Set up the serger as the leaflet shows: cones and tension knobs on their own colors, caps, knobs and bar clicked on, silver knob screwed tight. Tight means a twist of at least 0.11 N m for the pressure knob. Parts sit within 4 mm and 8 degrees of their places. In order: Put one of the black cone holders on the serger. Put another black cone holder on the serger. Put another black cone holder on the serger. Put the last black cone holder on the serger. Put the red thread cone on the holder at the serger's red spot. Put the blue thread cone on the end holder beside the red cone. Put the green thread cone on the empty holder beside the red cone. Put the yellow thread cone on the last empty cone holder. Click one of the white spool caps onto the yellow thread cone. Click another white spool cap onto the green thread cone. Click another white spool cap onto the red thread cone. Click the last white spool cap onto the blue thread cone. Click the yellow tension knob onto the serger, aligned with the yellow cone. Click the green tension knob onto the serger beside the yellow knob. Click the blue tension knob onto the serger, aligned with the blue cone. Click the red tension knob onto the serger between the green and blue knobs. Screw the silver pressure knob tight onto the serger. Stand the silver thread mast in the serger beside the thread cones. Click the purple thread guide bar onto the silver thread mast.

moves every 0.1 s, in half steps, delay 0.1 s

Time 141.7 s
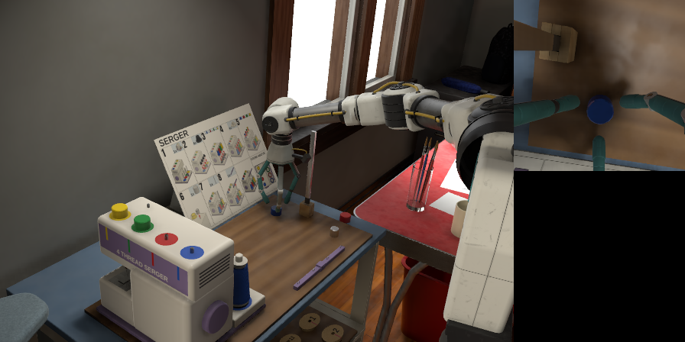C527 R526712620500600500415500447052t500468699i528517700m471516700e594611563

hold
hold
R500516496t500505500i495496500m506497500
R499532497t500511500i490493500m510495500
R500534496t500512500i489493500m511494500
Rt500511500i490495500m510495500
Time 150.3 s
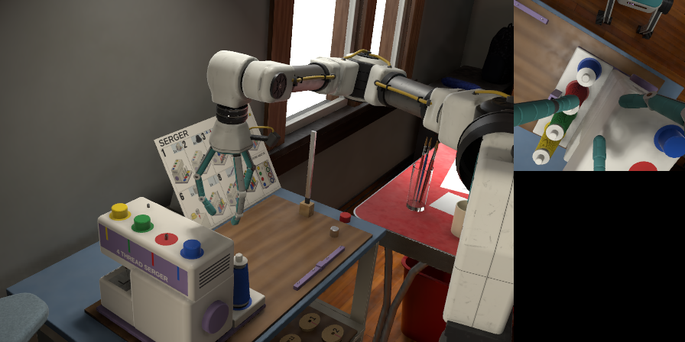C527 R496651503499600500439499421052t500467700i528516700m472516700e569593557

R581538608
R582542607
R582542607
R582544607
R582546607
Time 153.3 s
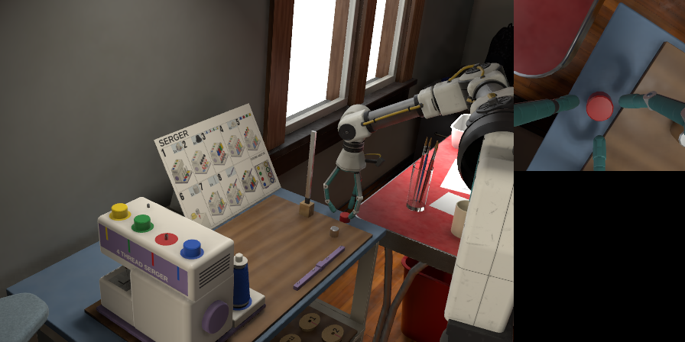C527 R577715618500600500439500421052t500467700i528516700m472516700e638597563

hold
R503516497500498500500t500503500i497499500m502498500
R506530496t500509500i492496500m507496500
R504532495t500513500i489494500m511494500
Rt500513500i490494500m511494500
Rt500504499i496498499m504498499
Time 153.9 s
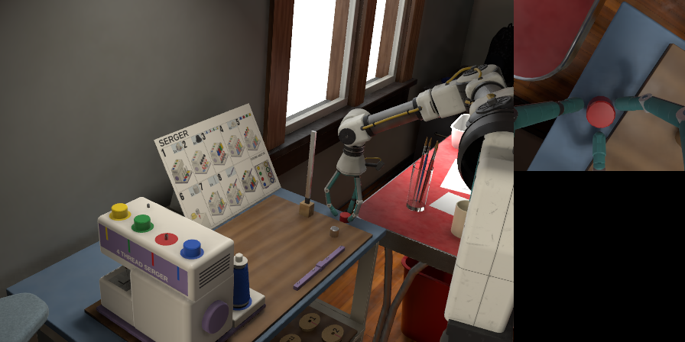C527 R578719618500600500439500420032t500478700i520511700m480511700e636599563

Rt500509497i489493496m511494496
Rt500516494i480488492m520489492
R501498496t500519493i476486490m524486490
R501494496
R501486496t500517494
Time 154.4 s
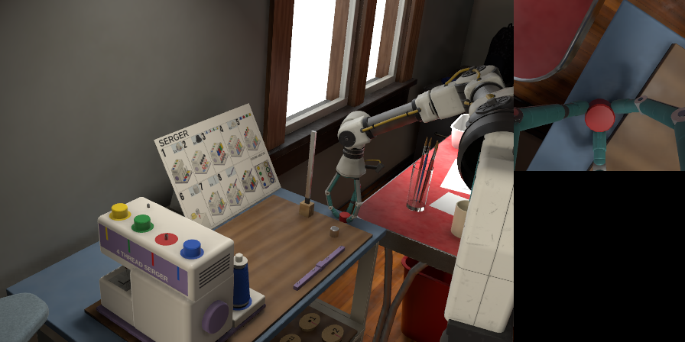C527 R578720618500600500439500420028t500481698i518511699m482511699e636599563

R497470492
R488450482i477485491
R471432465
R453418444
R438414425
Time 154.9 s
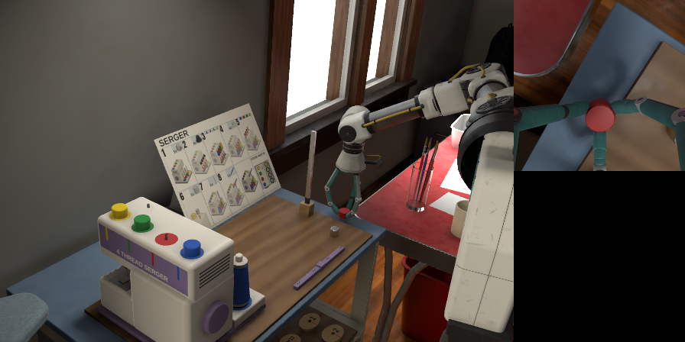C527 R575712615500600500439500420027t500481698i518511699m483511699e640596562

R428414412
R423418408
R421420408
R422424406
R420426405
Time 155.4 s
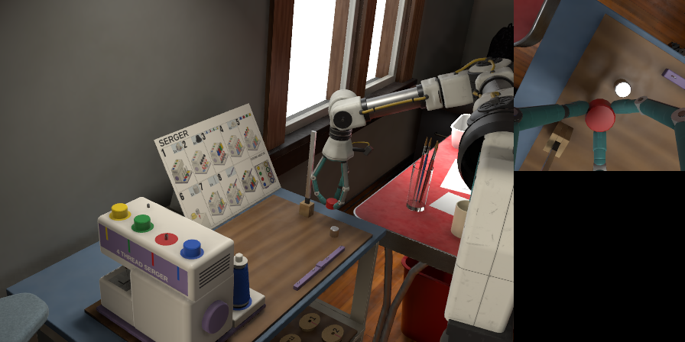C527 R561696598500600500439500420027t500481698i518511699m483511699e641594562

R419428402
R419430402e460502514
R417430402e454500514
R417432402
R417434402
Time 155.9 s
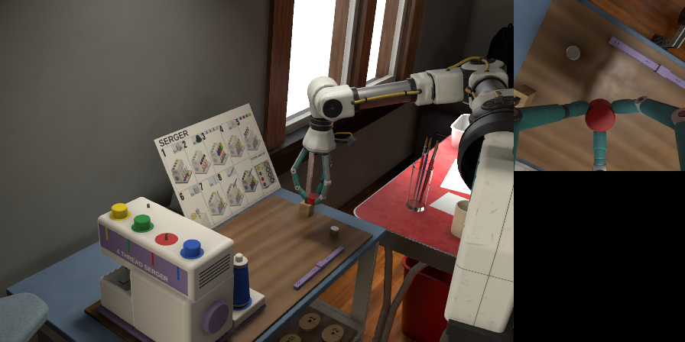C527 R544682579500600500439500420027t500481698i518511699m483511699e633594564

R417436402
R417436402
R416438399t500516495i477484490
R416438399
R414442398e403500504
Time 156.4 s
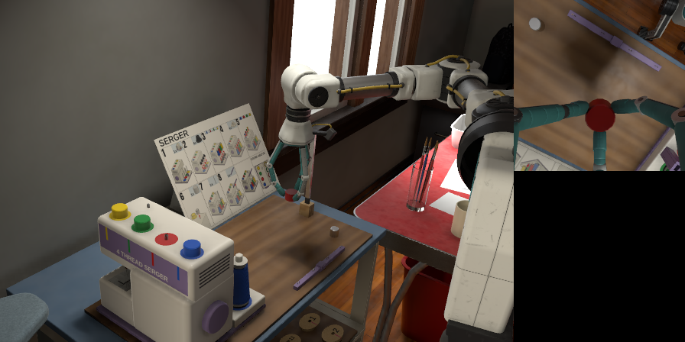C527 R527670559500600500439500420027t500480698i518511699m483511699e617595566

R414442398e400494501
R415446396e394490496
R415446396i475487490m522487491
R413450396
R412450398
